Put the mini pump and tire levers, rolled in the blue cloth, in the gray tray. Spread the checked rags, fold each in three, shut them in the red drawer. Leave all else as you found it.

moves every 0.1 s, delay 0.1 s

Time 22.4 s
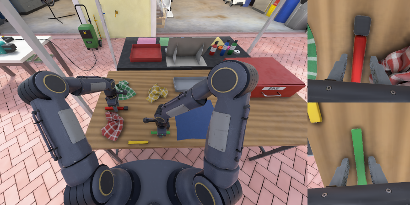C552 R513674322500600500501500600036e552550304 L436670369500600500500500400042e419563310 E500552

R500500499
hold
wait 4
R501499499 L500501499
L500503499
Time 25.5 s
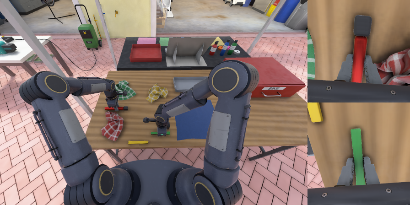C552 R513674321500600499500501600018e553550304 L435672369500600500500500400022e419564310 E500552

R501486500501500500500 L501480500
R500481501 L503472500
R500480503 L503471499
R500482509 L504473498
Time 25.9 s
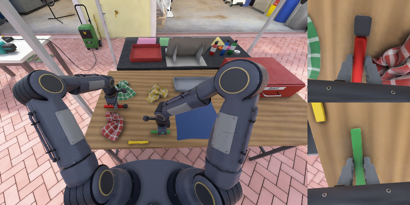C552 R513668322500600500500500600018e555548301 L436664369500600500500500400022e419561308 E500552

R500484515 L507476498
R500486522 L510481496
R498487530 L512483495
R498490537 L514486493
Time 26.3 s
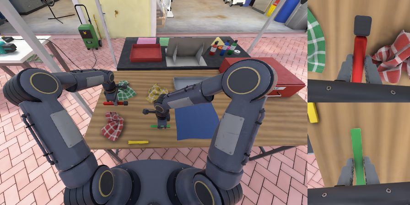C552 R512662330500600500500500600018e559547300 L439655368500600500500500400022e420556304 E500552

R498492541 L515489492
R498495537 L513493492
R498498527 L510496494
R499499514 L506498496
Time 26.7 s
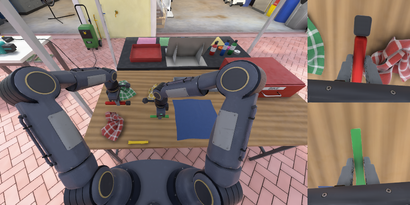C552 R511659345500600500500500600018e559551305 L444652365500600500500500400022e422553301 E500552

R500499504
hold
hold
L500499500
hold
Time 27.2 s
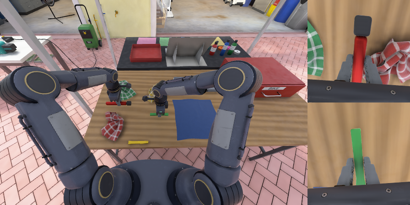C552 R511659347500600500500500600018e559552307 L445651365500600500500500400022e423553301 E500552

B500494500
B500483500
B500469500
B500457500
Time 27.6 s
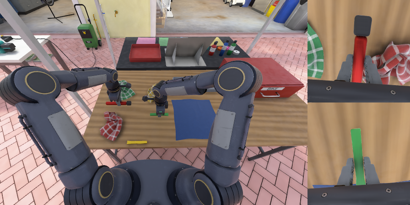C552 R512659347500600500500500600018e560552307 L446652365500600500500500400022e424553301 E500552

R503499500 B500448500
B500440501
B500435501
B500432501
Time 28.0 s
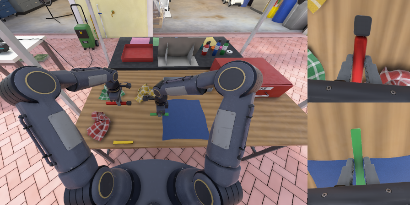C552 R512659348500600500500500600018e556552307 L445651365500600500500500400022e420553301 E500552

B500431500
B500434500
B500439500
B500447500
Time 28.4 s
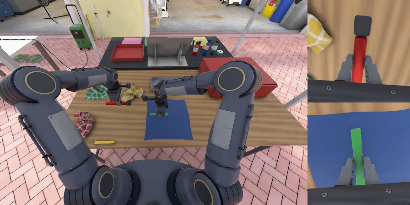C552 R511659348500600500500500600018e555553307 L445651365500600500500500400022e419553301 E500552

B500457500
B500468500
B500481500
R498499499500501499500
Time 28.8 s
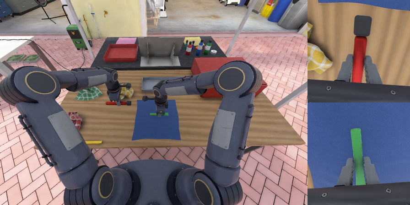C552 R511659348499600500500500600018e558553307 L445651365499600500500500400022e422553301 E500552

hold
hold
hold
hold
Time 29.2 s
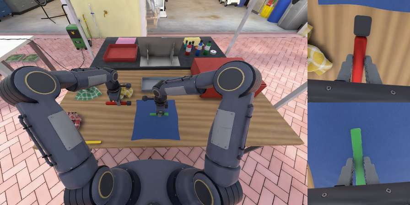C552 R511659347500600500501500600018e559552307 L445652365500600500500500400022e423553301 E500552

R497500505
R492502511
R487505516
R486508517
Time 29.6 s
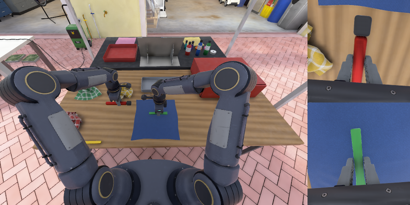C552 R509660351500600500501500600018e557554308 L445651365500600500500500400022e423553301 E500552

R488511516
R490513514
R493516510
R495518506
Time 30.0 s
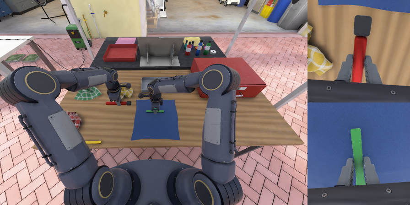C552 R505664357500600500501500600018e552560314 L445651365500600500500500400022e423553301 E500552

R498517503
R499512501
R500507499
hold
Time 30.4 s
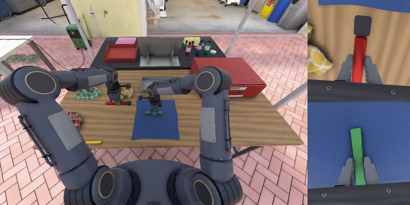C552 R503671359500600500501500600018e550564317 L445651365500600500500500400022e423553301 E500552

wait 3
R501500499
R500501499
R500502499500500501500
R500502500
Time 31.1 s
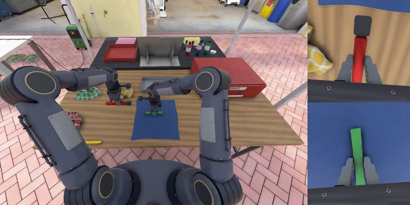C552 R503672358500600500501500600018e549564318 L445651365500600500500500400022e423553301 E500552

hold
R500501499
R500501499
R500502499
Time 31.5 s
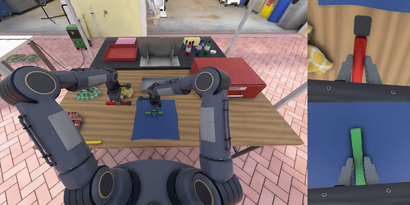C552 R503672359499600500501500600018e550565318 L445651365500600500500500400022e423553301 E500552

hold
R501501499
R501501499
hold
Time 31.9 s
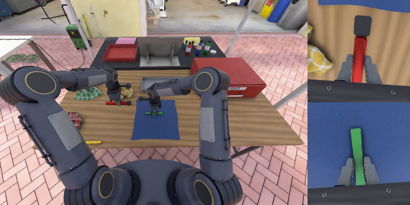C552 R503673359499600500501500600018e549565318 L445651365500600500500500400022e423553301 E500552

hold
R500499499
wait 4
R501499500500500500510
hold
hold
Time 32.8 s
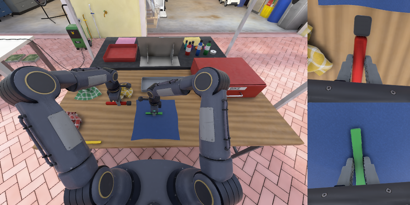C552 R503673359500600500501500600018e549565318 L445651365500600500500500400022e423553301 E500552

R500500499
hold
hold
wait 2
R501490499500499500500
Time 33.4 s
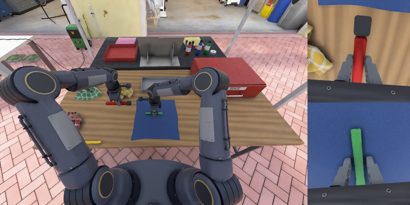C552 R503674359500600500501500600028e549565319 L445651365500600500500500400022e423553301 E500552

R502481499500499500503
R503475499
R505474499
R511476501
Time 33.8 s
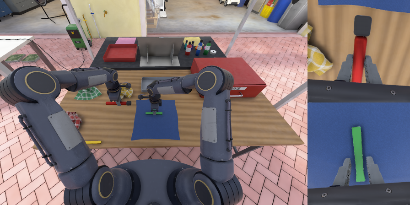C552 R503667359500600500500500600028e551562316 L445651365500600500500500400022e423553301 E500552

R517480504
R525483508
R531486511500500500503
R538488513
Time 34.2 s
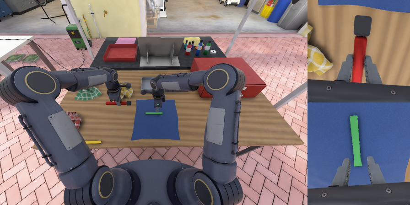C552 R510659361500600500500500600031e556558313 L445651365500600500500500400022e423553301 E500552

R542491514
R537494512
R527497509
R515499505
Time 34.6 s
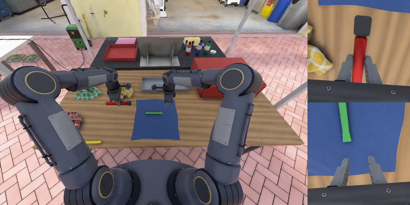C552 R525655366499600500500500600034e565557311 L445651365500600500500500400022e422553301 E500552

hold
hold
hold
hold
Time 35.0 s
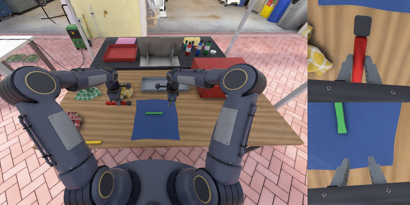C552 R529655367500600500500500600034e567558310 L445651365500600500500500400022e422553301 E500552

R509499502 L512499499
R519498506 L525499499
R530498510 L540500499
R535498512 L547501500
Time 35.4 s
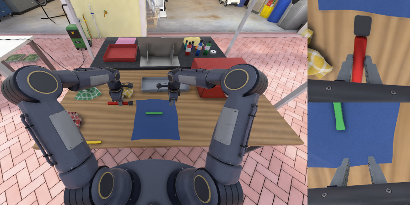C552 R532655369500600500500500600034e569558310 L450651365500600500500500400022e425553302 E500552

R535498512 L550502500
R532498511 L549503499
R528498510 L548504499
R525498508 L546505499
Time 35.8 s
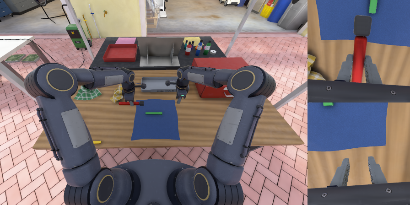C552 R546655374500600500500500600034e574560310 L469653365499600500500500400022e433554307 E500552

R519498506 L543506500
R515498505 L541507499
R510499503 L540508499
R506499501501501499500 L538510499
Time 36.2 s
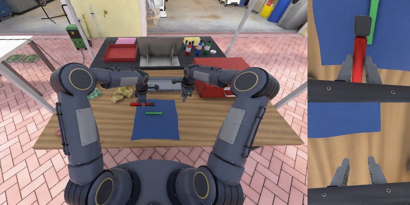C552 R554654377500600500500500600034e577561310 L487655365499600500500500400022e444557312 E500552

R502499500 L537517499
L534524500
L525523500
L517518499
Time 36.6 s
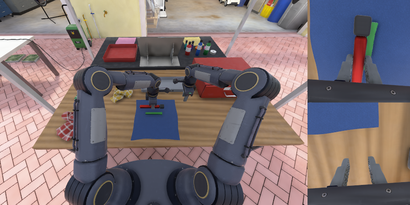C552 R556654377500600501501499600034e578561310 L502662365500600500500500400022e455563317 E500552

L508509499
hold
L499499499
L499499499
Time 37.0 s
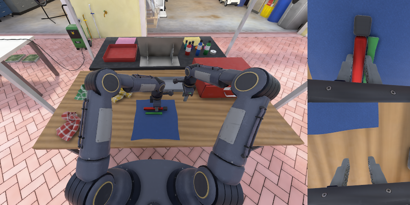C552 R556654377500600501501499600034e578561309 L507668365500600500500500400022e459566320 E500552

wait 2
R499499499 L499499499
L498499499
hold
R499499499
hold
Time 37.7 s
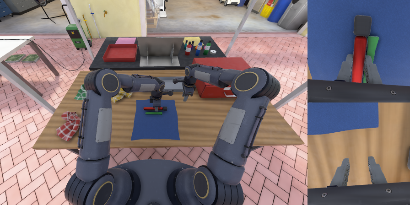C552 R556654377500600501501499600034e578561309 L506668365500600500500500400022e459566320 E500552

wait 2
L500501499
L500502499
L499503500
L499502500
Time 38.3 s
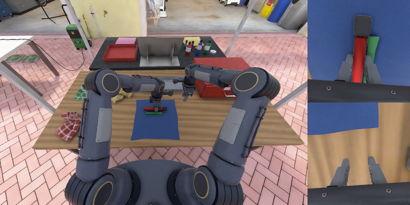C552 R556654377500600501501499600034e578561310 L507668365500600500500500400022e459567320 E500552

L499502499
L500502499
L500503499
L500503499
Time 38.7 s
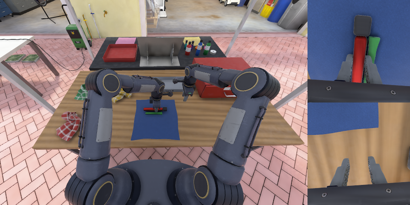C552 R556654377500600501501499600034e578561309 L506669365500600500500500400022e459567320 E500552

L500502499
L499502499
L499502499
L499502499
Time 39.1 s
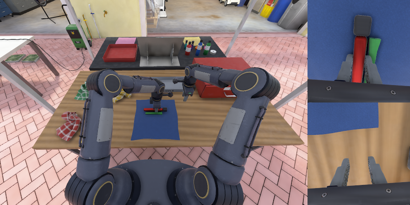C552 R556654377500600501501499600034e578561309 L507671365500600500500500400022e459568321 E500552

hold
hold
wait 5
L500499499500500500510
hold
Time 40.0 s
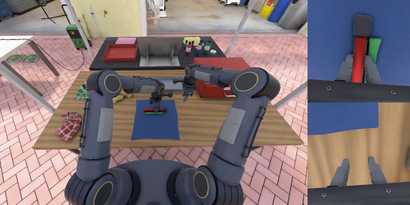C552 R556654377500600501501499600034e578561310 L507672365500600500500500400022e459568321 E500552

hold
L499499499501500499500
hold
hold
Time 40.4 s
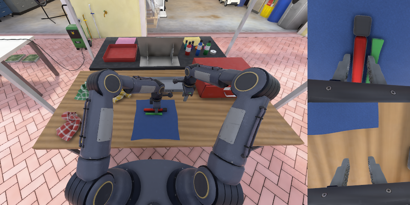C552 R556654377500600501501499600034e578561309 L507672365500600500500500400032e459568321 E500552

hold
hold
L500488500
L499476500500500501500
L497469499
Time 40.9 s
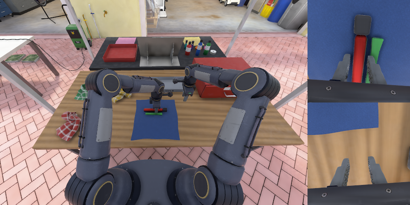C552 R556654377500600501501499600034e578561309 L507669365501600500500500400032e459567320 E500552

L493471496500500500503
L483479490
L472485483
L461488477
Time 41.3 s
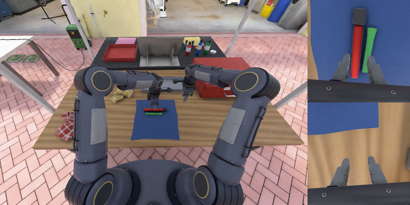C552 R556654377500600501501499600034e577561309 L502659363500600500500500400033e455561316 E500552

L456491473
L454494472
L456497472
L458498474
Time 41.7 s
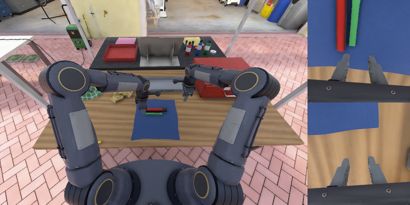C552 R556654377500600501501499600034e578561310 L484655352500600501500501400035e442552307 E500552

L459499475499500501500
L460499475
L461500475
L460500474
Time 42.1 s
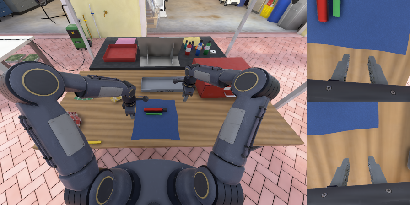C552 R556654377500600501501499600034e578561310 L468655342500600500500500400035e432546297 E500552

L460500475
L461500475
L461501475
L460501474
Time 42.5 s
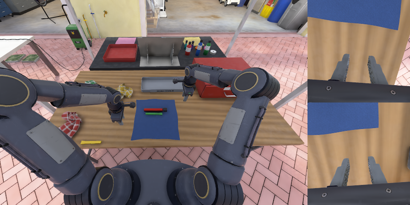C552 R556654377500600501501499600034e578561310 L451656332500600500500500400035e424543285 E500552

L460501475
L461501476
L462501476
L463501477
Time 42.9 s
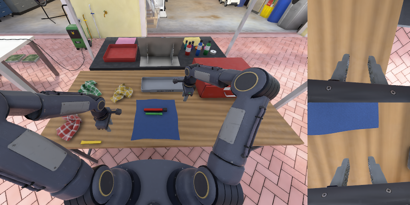C552 R556654378500600501501499600034e578561310 L435656323500600500500500400035e419540274 E500552

L463501478
L464502479
L465503480
L467507481
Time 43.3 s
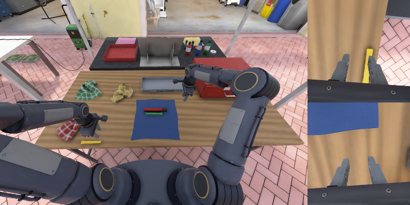C552 R556654378500600501501499600034e578561310 L420657314500600500499500400035e418538265 E500552

L469511483
L476515487
L484515492
L492510495
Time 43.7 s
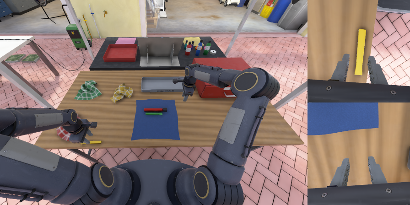C552 R556654378500600501501499600034e578561310 L408662308500600500500500400035e416539264 E500552

L497503498
L500499499
hold
hold
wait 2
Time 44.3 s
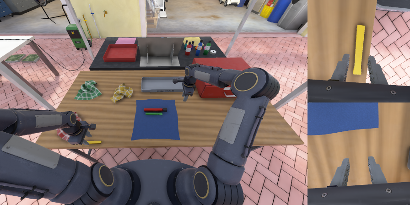C552 R556654378500600501501499600034e578561310 L407664308500600500500500400035e415540265 E500552

L501499499
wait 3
L501503500
L501507500
L500511500
L500514499
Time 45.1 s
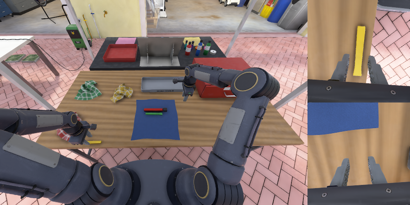C552 R556654378500600501501499600034e578561310 L408665308500600500500500400035e414540267 E500552

L500515499
L500514499501500499500
L500511500
L500508500
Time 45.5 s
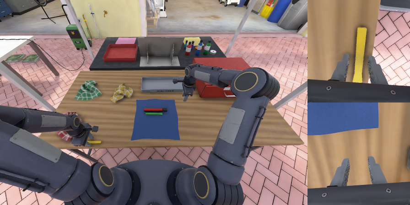C552 R556654378500600501501499600034e578561310 L408671308500600500500500400035e411543272 E500552

hold
hold
hold
L500500499500500500497
